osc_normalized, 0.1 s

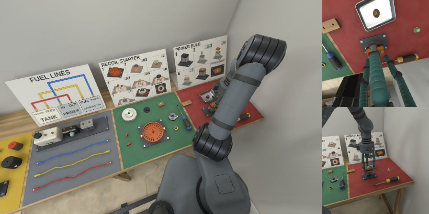R 551 12 86, 0 0 -100, 93 -37 0, 62. Camera 5 191 772, 51 18 -84, 33 -94 0

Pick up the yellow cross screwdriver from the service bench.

[0.000, 0.000, 0.025, 0.000, 0.000, 0.000, 0.02]
